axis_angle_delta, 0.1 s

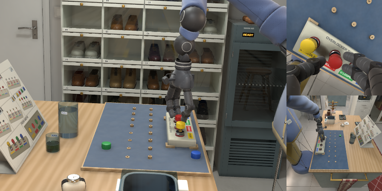R 522 -109 99, 0 -1 -100, 53 -85 1, 36, tips 0 -30 177, 15 29 178, -15 29 178. Camera 563 1376 610, 6 -96 -29, -100 -8 4

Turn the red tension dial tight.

position: -0.1 0.0 0.0; rotation: 0.01 0.01 1.00 24.0; thumb: 0.0 0.0 0.0; index: 0.0 0.0 0.0; middle: 0.0 0.0 0.0
